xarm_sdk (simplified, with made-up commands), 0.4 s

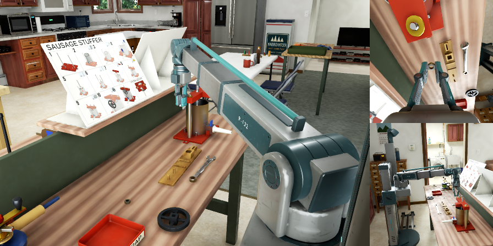R 591 -532 211, 0 0 -100, -97 25 0, 16. Base. Camera 48 573 603, 40 -84 -37, -90 -43 0
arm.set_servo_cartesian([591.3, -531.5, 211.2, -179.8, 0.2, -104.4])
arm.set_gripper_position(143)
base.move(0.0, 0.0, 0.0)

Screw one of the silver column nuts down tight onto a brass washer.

arm.set_servo_cartesian([588.4, -630.3, 282.6, -179.7, -0.3, -93.4])
arm.set_gripper_position(76)
